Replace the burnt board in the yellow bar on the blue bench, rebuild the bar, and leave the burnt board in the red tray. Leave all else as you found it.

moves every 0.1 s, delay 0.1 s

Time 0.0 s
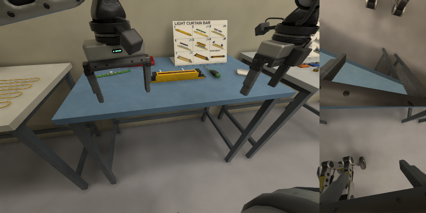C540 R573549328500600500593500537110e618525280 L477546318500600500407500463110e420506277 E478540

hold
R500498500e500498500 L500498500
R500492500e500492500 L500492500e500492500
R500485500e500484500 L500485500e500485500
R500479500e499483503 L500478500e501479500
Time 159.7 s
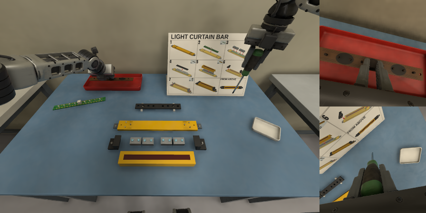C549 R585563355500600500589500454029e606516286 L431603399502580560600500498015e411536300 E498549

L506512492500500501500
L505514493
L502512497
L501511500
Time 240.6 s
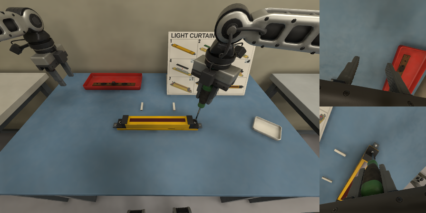C549 R537574323500600500584500445029e601519291 L401581362500600500502500600057e395519290 E498549

R501500500500443500500
R501500500500443500500
R501500500500443500500
R501500500500443500500e500502500
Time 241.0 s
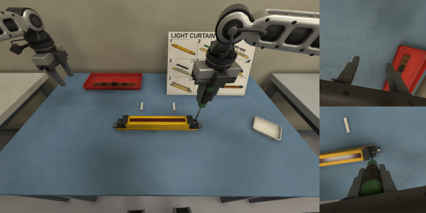C549 R537574323500600500593500538029e602520291 L401581362500600500502500600057e395519290 E498549

R501500500500447500500
R500499500500466500500
hold
R500500500
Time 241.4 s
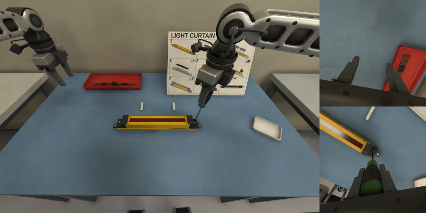C549 R537574323500600500570500571029e602521291 L401581362500600500502500600057e395519290 E498549

hold
hold
R500502500
R500504500500499500500
R500505500
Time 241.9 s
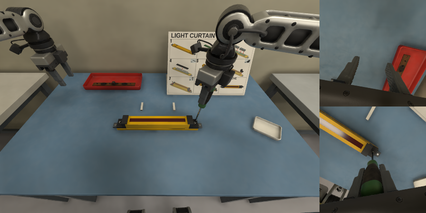C549 R537575323500600500570500572029e602521291 L401581362500600500502500600057e395519290 E498549

R500503500500504500500
R500502500500524500500
R500502500500546500500e499496500
R499502500500556500500
